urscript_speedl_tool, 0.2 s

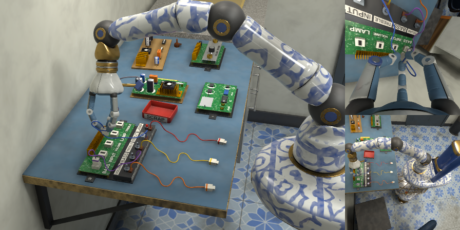R -181 716 997, -3 91 -42, -38 -40 -83, 14, tips 0 -14 146, 14 7 147, -14 7 147. Base. Camera 830, 0 56 83, 100 -1 0

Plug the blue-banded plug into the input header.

speedl(in_tool([-0.045, -0.029, 0.101, -0.34, -0.14, -0.53]), a=5)
rq_move(238)
set_thumb([0.000, 0.000, 0.000])
set_index([-0.005, 0.000, -0.003])
set_middle([0.000, 0.000, 0.000])
set_base([0.000, 0.000, 0.00])
